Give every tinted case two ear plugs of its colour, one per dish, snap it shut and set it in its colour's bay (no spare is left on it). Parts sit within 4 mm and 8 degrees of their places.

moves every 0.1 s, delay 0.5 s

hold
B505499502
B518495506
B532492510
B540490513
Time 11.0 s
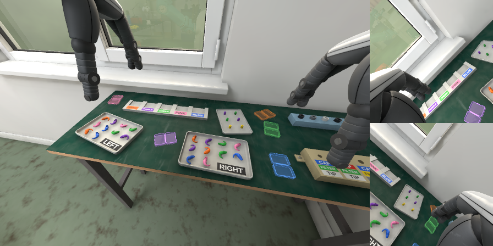C542 R546531283500600500523500597096t515488623i521606624m504606625e610498241 L474522302500600500477500403096t515512623i521394624m504394625e400502286

B537491512
B524494508
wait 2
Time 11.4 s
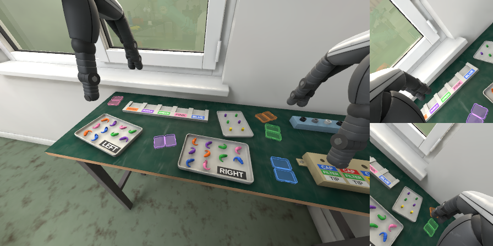C542 R546531283500600500524500597096t515488623i521606624m504606625e609498240 L474522303500600501477501403096t515512623i521394624m504394625e400502285

hold
hold
hold
hold
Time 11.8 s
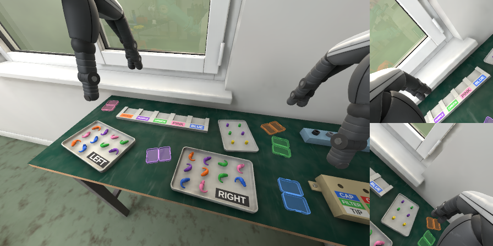C543 R546531283500600500523500597096t515488623i521606624m504606625e609498240 L474522302500600500477500403096t515512623i521394624m504394625e400501285

hold
Li499500500m500504500
Li498500500m500524497
Li496500500m501550480
